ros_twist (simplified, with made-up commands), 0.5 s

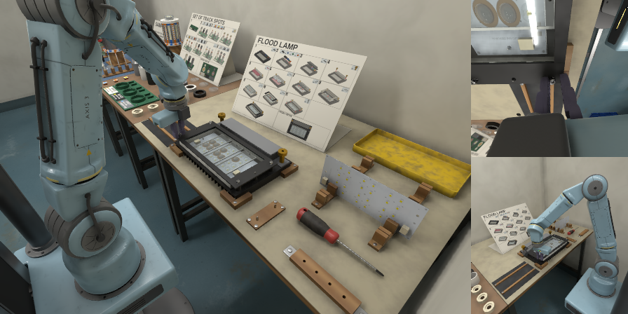R 395 189 64, 0 0 -100, -98 -20 0, 16. Base. Camera 99 -479 499, 48 63 -61, 78 -63 -3

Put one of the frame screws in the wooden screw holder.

twist: {linear: {x: 0.000, y: 0.000, z: -0.001}, angular: {x: 0.00, y: 0.00, z: 0.00}}
gripper: {position: 0.000}
cmd_vel: {linear: {x: 0.000, y: 0.000}, angular: {z: 0.000}}
